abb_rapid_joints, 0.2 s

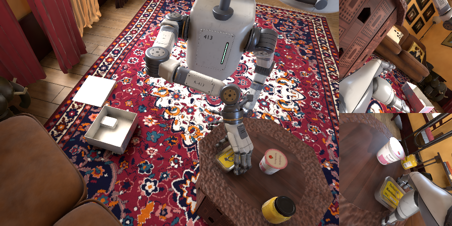R joints 94 1 -92 80 59 -63 31, 498 145 451, 25 -16 -95, 62 79 3, 92, tips 16 -9 124, 21 97 126, 4 97 126, -13 98 121, -28 97 106. L joints -38 19 -11 74 -29 68 99, 161 68 205, 10 -99 -9, -97 -8 -23, 96, tips 15 12 123, 21 -106 124, 4 -106 125, -13 -107 122, -28 -104 102. Torso joints 24. Camera 843 16 1072, -59 -15 -79, -29 96 3
T_ROB_R: MoveAbsJ [93.6,0.5,-91.6,80.4,59.4,-62.9,31.1], vmax, fine, tool0;
T_ROB_R: g_MoveTo 91.5;
T_ROB_R: Set_thumb [15.6,-9.1,123.7];
T_ROB_R: Set_index [20.8,97.4,125.8];
T_ROB_R: Set_middle [3.7,97.3,125.5];
T_ROB_R: Set_ring [-12.8,97.6,121.4];
T_ROB_R: Set_little [-27.5,97.1,106.0];
T_ROB_L: MoveAbsJ [-38.4,18.7,-10.5,74.4,-29.4,68.4,98.5], vmax, fine, tool0;
T_ROB_L: g_MoveTo 96.0;
T_ROB_L: Set_thumb [15.0,12.0,123.1];
T_ROB_L: Set_index [21.1,-105.7,124.2];
T_ROB_L: Set_middle [4.0,-106.2,125.3];
T_ROB_L: Set_ring [-12.6,-106.9,121.5];
T_ROB_L: Set_little [-28.1,-104.4,102.2];
Set_torso [24.4];

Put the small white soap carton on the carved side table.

T_ROB_R: MoveAbsJ [96.1,3.5,-89.1,83.3,62.0,-65.2,29.8], vmax, fine, tool0;
T_ROB_R: g_MoveTo 87.3;
T_ROB_R: Set_thumb [15.1,-4.4,124.7];
T_ROB_R: Set_index [20.7,98.0,125.5];
T_ROB_R: Set_middle [3.8,97.3,125.4];
T_ROB_R: Set_ring [-12.7,97.4,121.2];
T_ROB_R: Set_little [-27.5,98.2,106.2];
